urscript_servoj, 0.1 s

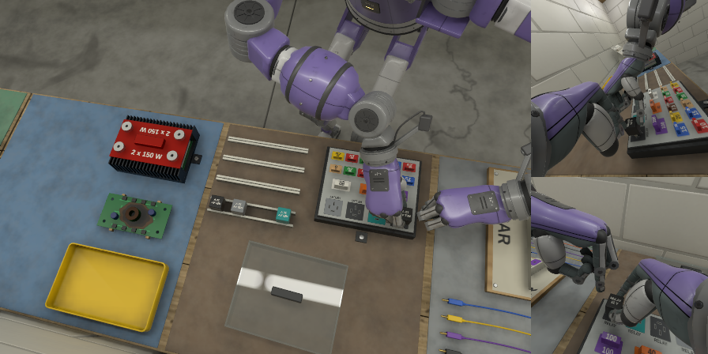R joints 126 -10 -93 77 -122 53 -92, 507 305 71, -10 43 -90, 94 33 5, 13, tips 15 27 124, 15 65 125, 6 44 63, -10 43 56. L joints 123 88 -88 97 137 -56 -54, 493 341 102, 15 -32 -94, -61 72 -34, 0, tips 21 -44 81, 18 -48 124, 6 -43 74, -10 -40 66. Torso joints 323. Base. Camera 800 255 827, -27 -28 -92, -54 84 -9
servoj([2.1942, -0.1719, -1.6225, 1.3427, -2.1256, 0.9291, -1.6027]) # right
rq_move(221) # right
set_thumb([0.015, 0.027, 0.124]) # right
set_index([0.015, 0.065, 0.125]) # right
set_middle([0.006, 0.044, 0.063]) # right
set_ring([-0.010, 0.043, 0.056]) # right
servoj([2.1529, 1.5335, -1.5305, 1.6889, 2.3934, -0.9765, -0.9449]) # left
rq_move(255) # left
set_thumb([0.021, -0.044, 0.081]) # left
set_index([0.018, -0.048, 0.124]) # left
set_middle([0.006, -0.043, 0.074]) # left
set_ring([-0.010, -0.040, 0.066]) # left
set_torso([0.323])
set_base([0.000, 0.000, 0.0000])

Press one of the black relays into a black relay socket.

servoj([2.1902, -0.1760, -1.6096, 1.3150, -2.0769, 0.9342, -1.6301]) # right
rq_move(255) # right
set_thumb([0.016, 0.038, 0.122]) # right
set_index([0.017, 0.053, 0.122]) # right
set_ring([-0.010, 0.043, 0.055]) # right
servoj([2.1342, 1.5162, -1.5361, 1.7154, 2.3798, -0.9284, -0.9293]) # left
set_index([0.017, -0.047, 0.125]) # left
set_base([0.000, 0.000, -0.0002])
